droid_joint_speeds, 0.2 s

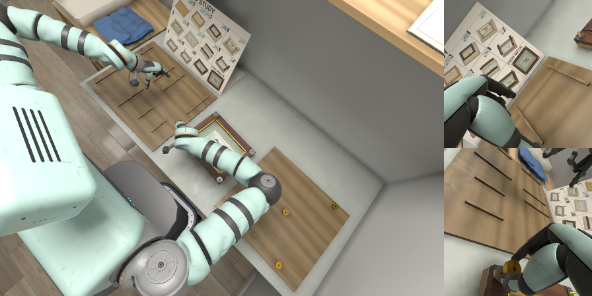R joints 82 30 -88 113 59 -62 73, 373 83 71, 0 0 -100, 52 86 0, 10, tips 13 23 105, 13 54 105, 5 38 52. L joints 80 94 -86 130 69 -54 77, 449 289 159, 0 0 -100, -98 18 0, 60, tips 13 10 103, 13 -89 104, 5 -36 62. Torso joints 250. Base. Camera 183 -228 871, 31 18 -93, 68 -73 8

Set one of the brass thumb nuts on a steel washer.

[-0.01, 0.00, 0.00, -0.01, -0.01, 0.01, 0.00, 1.00, 0.000, 0.000, 0.000, 0.000, 0.000, 0.000, 0.000, 0.000, 0.000, 0.00, 0.00, 0.00, 0.00, 0.00, 0.00, 0.00, 0.25, 0.000, 0.000, 0.000, 0.000, 0.000, 0.000, 0.000, 0.000, 0.000, 0.000, 0.000, 0.000, 0.00]
